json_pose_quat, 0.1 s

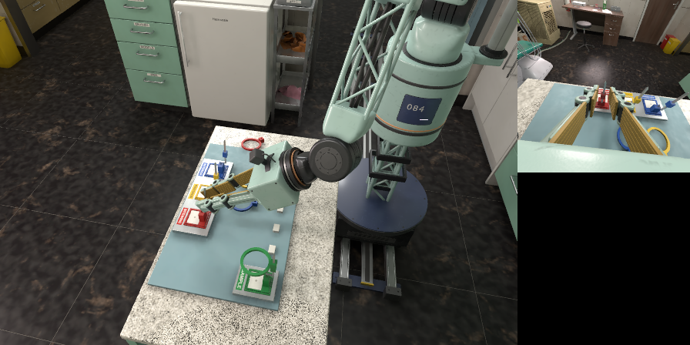R 767 -577 116, 0 -81 -58, -100 -1 0, 28. Base. Camera 1276 -342 788, -67 -15 -73, -21 98 0
{"arm": {"position": [0.767, -0.577, 0.116], "rotation": [0.322, 0.631, -0.627, 0.323], "gripper": 0.028}, "base": [0.000, 0.000, 0.000]}

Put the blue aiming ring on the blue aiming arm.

{"arm": {"position": [0.765, -0.557, 0.142]}}
